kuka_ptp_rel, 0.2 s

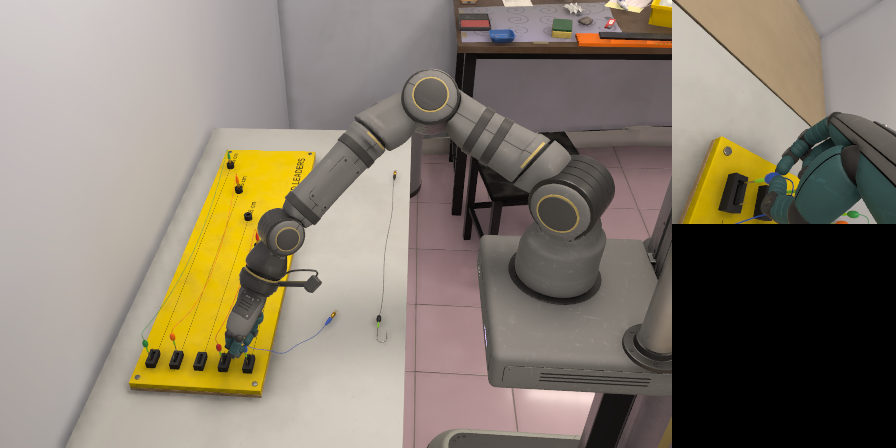R joints 32 63 53 90 -39 20 -44, 576 132 77, 19 -9 -98, 43 90 0, 0, tips 15 30 90, 16 45 92, 5 36 55. Torso joints 590. Base. Camera 313 854 935, 10 -77 -63, -99 -10 -4

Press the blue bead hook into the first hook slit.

PTP_REL {A1 -0.29, A2 0.53, A3 -0.38, A4 -0.27, A5 -0.17, A6 -0.34, A7 -0.10}
GRIP(0.4)
